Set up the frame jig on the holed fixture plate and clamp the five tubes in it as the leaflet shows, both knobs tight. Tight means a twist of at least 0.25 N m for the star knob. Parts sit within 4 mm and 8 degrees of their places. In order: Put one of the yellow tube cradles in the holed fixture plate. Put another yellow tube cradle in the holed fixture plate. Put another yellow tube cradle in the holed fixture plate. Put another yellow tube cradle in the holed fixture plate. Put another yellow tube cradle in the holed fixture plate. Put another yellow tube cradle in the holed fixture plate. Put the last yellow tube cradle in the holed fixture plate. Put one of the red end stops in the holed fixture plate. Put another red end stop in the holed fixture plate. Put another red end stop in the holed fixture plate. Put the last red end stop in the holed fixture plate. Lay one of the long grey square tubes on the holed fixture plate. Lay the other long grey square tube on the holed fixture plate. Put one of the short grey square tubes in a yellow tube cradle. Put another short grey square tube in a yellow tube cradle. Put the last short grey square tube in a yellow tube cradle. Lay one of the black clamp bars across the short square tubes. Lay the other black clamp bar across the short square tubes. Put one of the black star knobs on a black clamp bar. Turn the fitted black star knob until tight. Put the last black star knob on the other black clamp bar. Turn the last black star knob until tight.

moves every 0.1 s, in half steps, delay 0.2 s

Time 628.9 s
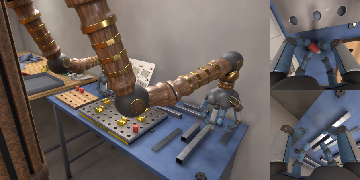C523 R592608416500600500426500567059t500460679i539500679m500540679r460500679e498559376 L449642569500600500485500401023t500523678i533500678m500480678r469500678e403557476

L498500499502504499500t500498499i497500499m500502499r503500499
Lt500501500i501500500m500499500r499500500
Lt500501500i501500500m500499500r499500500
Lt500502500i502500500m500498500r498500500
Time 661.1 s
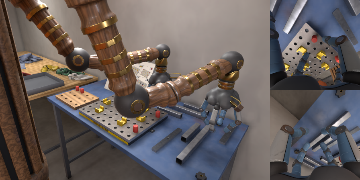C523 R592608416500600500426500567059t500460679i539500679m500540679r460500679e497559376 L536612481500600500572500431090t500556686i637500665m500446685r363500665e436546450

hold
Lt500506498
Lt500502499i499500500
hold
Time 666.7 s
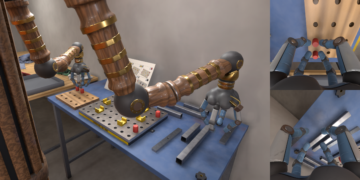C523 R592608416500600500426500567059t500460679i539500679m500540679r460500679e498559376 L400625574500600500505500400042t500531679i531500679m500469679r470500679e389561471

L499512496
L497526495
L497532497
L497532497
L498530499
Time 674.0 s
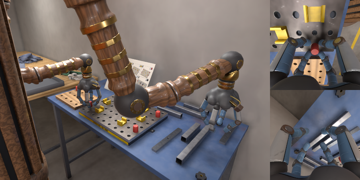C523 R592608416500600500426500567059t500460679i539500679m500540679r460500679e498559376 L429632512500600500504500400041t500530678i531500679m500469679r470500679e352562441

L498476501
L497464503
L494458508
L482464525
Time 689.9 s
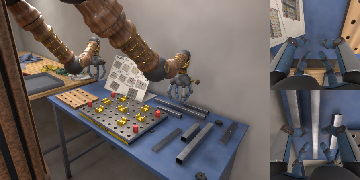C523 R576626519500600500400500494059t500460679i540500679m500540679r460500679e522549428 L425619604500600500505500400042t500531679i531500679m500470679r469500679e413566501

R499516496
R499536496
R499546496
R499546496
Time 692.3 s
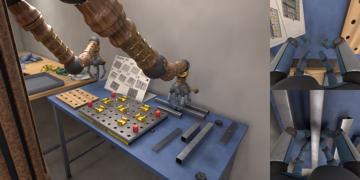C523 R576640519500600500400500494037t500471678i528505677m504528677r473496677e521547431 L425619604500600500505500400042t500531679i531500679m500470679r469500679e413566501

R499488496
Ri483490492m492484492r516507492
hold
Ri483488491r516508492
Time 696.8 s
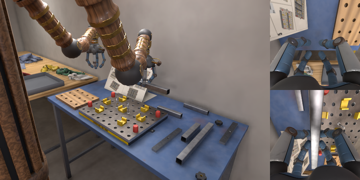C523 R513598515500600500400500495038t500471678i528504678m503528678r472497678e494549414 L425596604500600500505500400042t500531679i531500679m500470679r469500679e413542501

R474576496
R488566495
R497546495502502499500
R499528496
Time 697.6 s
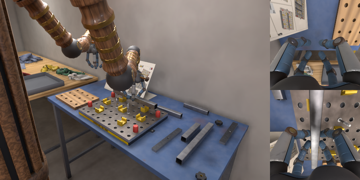C523 R500621515500600500400500496038t500471678i528504678m503528678r472497678e487552411 L425596604500600500505500400042t500531679i531500679m500470679r469500679e413542501

hold
hold
R501494498
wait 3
R502500499500496500500
R504506501500494500500
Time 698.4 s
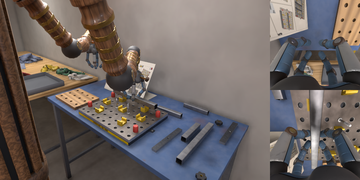C523 R500621515500600500400500496038t500471678i528504678m503528678r472497678e487552411 L425596604500600500505500400042t500531679i531500679m500470679r469500679e413542501

R502508499
R499508498
R499508498
R499510498 L499496496
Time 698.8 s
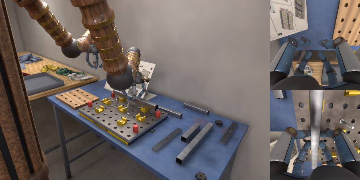C523 R500623515500600499400500493038t500471678i528504678m503528678r472497678e487552411 L425596604500600500505500400042t500531679i531500679m500470679r469500679e413542501

R499512496
R499512496
R501512498
R501510498t500514492i485486492
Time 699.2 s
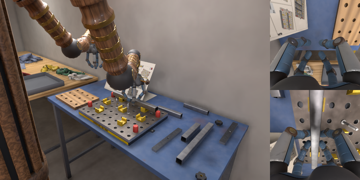C523 R500627515500600499400500493038t500471678i528504678m503528678r472497678e487552412 L425595604500600500505500400042t500531679i531500679m500470679r469500679e413542501

R499504496
R499498498
hold
hold
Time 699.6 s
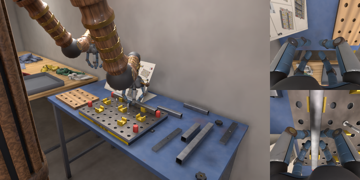C523 R500630515500600500400500493038t500471678i528504678m503528678r473497677e487552412 L425595604500600500505500400042t500531679i531500679m500470679r469500679e413542501

R499500498t500507497i492496497m496492497r507504497
Rt500501500i499500500m500499500r501500500
Rt500499500i501500500m500501500r499500500
Rt500498500i501499500m499502500r498501500
R501500496i502499500m498502500r497501500
Rt500497500i502499500m498503500r497501500
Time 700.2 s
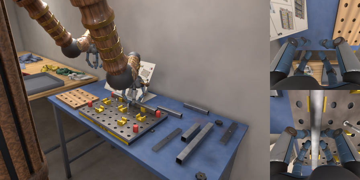C523 R500630516500600500400500493040t500469678i530505678m505529678r472496678e487552412 L425595604500600500505500400042t500531679i531500679m500470679r469500679e413542501

Rt500492500i509497500m497509500r490502501
Rt500491500i510495500m496511500r491503501
Rt500495501i507497501m497507501
hold
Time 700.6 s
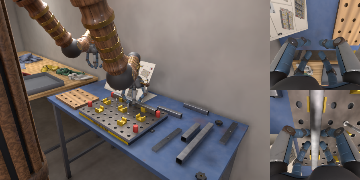C523 R500630515500600500400500493052t500463678i535503678m502535678r465497678e487552412 L425595604500600500505500400042t500531679i531500679m500470679r469500679e413542501

hold
R499496496i499499500m500499500r499501500
R499488496
R499474498
R504464491500504500500t500502499i497500499m500498499r502500499
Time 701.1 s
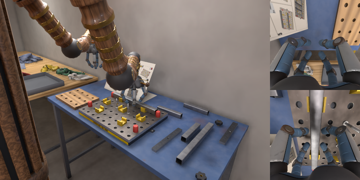C523 R500629515500600500400500493060t500460679i540500679m500540679r461500679e487552412 L425595604500600500505500400042t500531679i531500679m500470679r469500679e413542501

R512460476500510500500t500507498i491500497m500492497r508500497
R527466454500520500500t500501500i498500500m500499500r501500500
R542478431500530500500t500505498i493500497m500493498r506500498
R551488417500536500500t500498501i503500502m500502502r498500502
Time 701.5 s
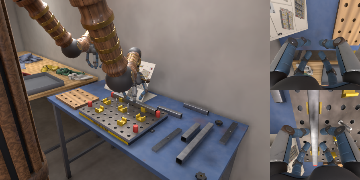C523 R502622512500600500400500499052t500464678i535500678m500536677r464500677e487553409 L425596604500600500505500400042t500531679i531500679m500470679r469500679e413542501

R553494410498538501500i503500501
R553498410498540501500
R553500410498540501500
R553500410498538501500
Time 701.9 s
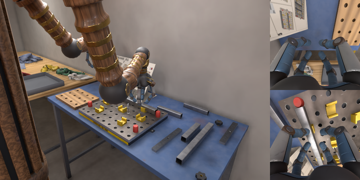C523 R513619494500600501403500526054t500463679i536500679m500536679r464500679e483558396 L425595604500600500505500400042t500531679i531500679m500470679r469500679e413542501

R555500409498538499500
R555500409498538499500
R553502410498538499500
R554502412498538501500
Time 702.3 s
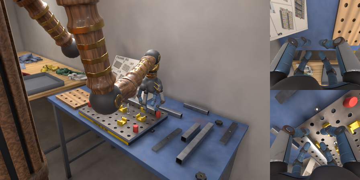C523 R525619475500600501415499553055t500463679i537500679m500537679r463500679e477562384 L425595604500600500505500400042t500531679i531500679m500470679r469500679e413542502

R556500411498538501500
R554500412498538499500
R551500410499538498500
R554500412500538500500
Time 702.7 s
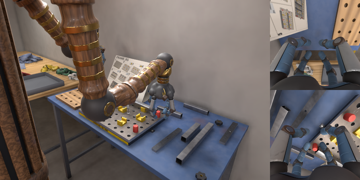C523 R537619456500600501435499576055t500463679i537500679m500537679r463500679e472563376 L425595604500600500505500400042t500531679i531500679m500470679r469500679e413542502

R554500412498538501500
R554500412498538499500
R552502412499538498500
R550504415500538500500
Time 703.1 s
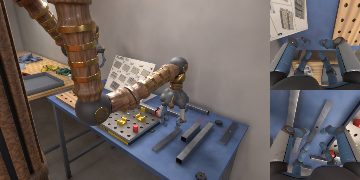C523 R549619436500600501460499592055t500463679i537500679m500537679r463500679e469564372 L425595604500600500505500400042t500531679i531500679m500470679r469500679e413542502

R549506417498536501500
R540508432498528499500
R527512452499520498500
R514512474500514500500
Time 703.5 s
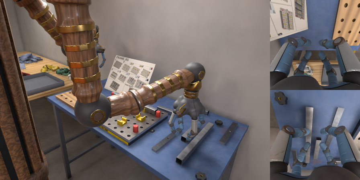C523 R561620418500600500487499599055t500463679i537500679m500537679r463500679e469564370 L425595604500600500505500400042t500531679i531500679m500470679r469500679e413542502

R505504488
hold
hold
hold
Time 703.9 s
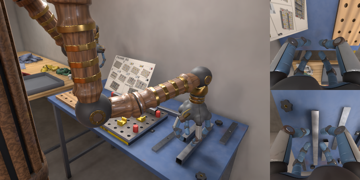C523 R564622413500600501496499600055t500463679i537500679m500537679r463500679e469564369 L425595604500600500505500400042t500531679i531500679m500470679r469500679e413542502

hold
R498500501
hold
R498500501
hold
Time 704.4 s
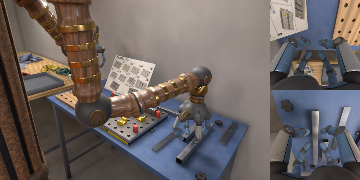C523 R564622413500600500495500600055t500463679i537500679m500537679r463500679e469564369 L425595604500600500505500400042t500531679i531500679m500470679r469500679e413542502

hold
hold
R509500510
R522502523
R537506540
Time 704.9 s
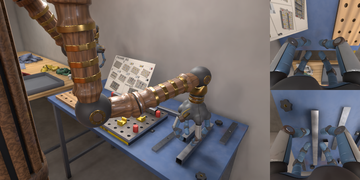C523 R563622414500600500495500600055t500463679i537500679m500537679r463500679e469564369 L425595604500600500505500400042t500531679i531500679m500470679r469500679e413542502

R549508553499498498500
R552506559
R549506555
R538504542
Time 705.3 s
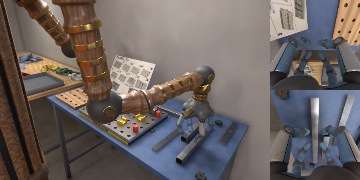C523 R571624422500600500495500600055t500463679i537500679m500537679r463500679e479563374 L425595604500600500505500400042t500531679i531500679m500470679r469500679e413542502

R523502527
R511498512
hold
R498498499500500500500
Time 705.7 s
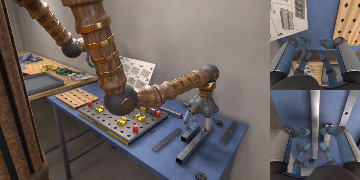C523 R580626432500600500494500600055t500463679i537500679m500537679r463500679e489560381 L425595604500600500505500400042t500531679i531500679m500470679r469500679e413542501

hold
R500502500
R499518498
R498534499
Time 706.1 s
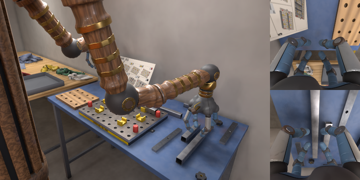C523 R581625433500600500494500600055t500463679i537500679m500537679r463500679e490560381 L425595604500600500505500400042t500531679i531500679m500470679r469500679e413542501

R497546497
R499548498
R499542498
R499532498
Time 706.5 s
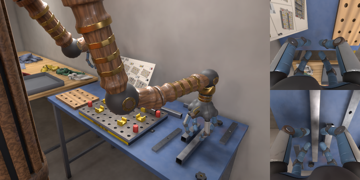C523 R581632433500600499494501600055t500463679i537500679m500537679r463500679e490560381 L425595604500600500505500400042t500531679i531500679m500470679r469500679e413542502

R498518499
hold
Rm501501500
Rt500503500i498500500m501498500r503500500
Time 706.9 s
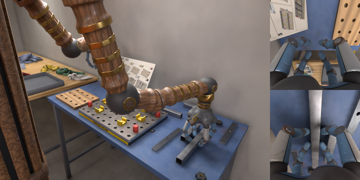C523 R581640433500600500494500600054t500463679i537500679m499536679r463500679e490560381 L425595604500600500505500400042t500531679i531500679m500470679r469500679e413542502

Rt500505500i495500500m501495500r505500500
Rt500505500r505500500
Rt500505500i495500500m501495500r505500500
Rt500501500i499500500m500499500r501500500
